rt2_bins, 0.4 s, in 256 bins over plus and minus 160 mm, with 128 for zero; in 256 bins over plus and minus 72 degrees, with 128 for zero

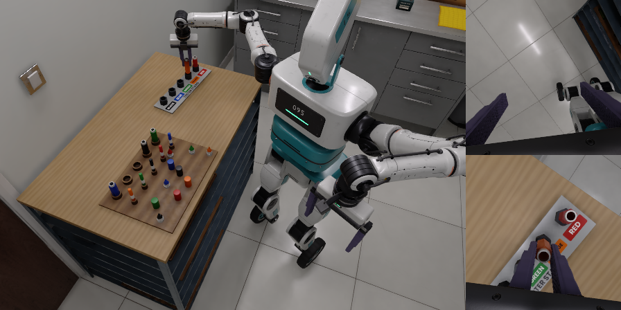R 67 -758 102, -9 -11 -99, -77 63 0, 23. L 388 327 308, 0 0 -100, 0 -100 0, 128. Base. Camera 865 448 1129, -43 -46 -78, -74 67 1

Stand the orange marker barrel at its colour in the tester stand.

0 128 128 118 128 128 128 221 128 128 128 128 128 128 0 128 128 128
